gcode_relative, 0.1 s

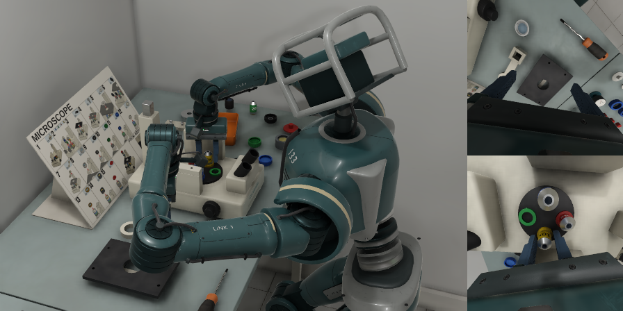R 431 -193 102, -1 0 -100, 96 29 -1, 33. L 392 154 180, 1 0 -100, -39 92 0, 110. Base. Camera -169 1226 1161, 29 -77 -56, -94 -34 -1

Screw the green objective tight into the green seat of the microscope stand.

T1 G91 G1 X0.5 Y-0.1 Z14.6 A0.0 B0.0 C0.6 S33.1
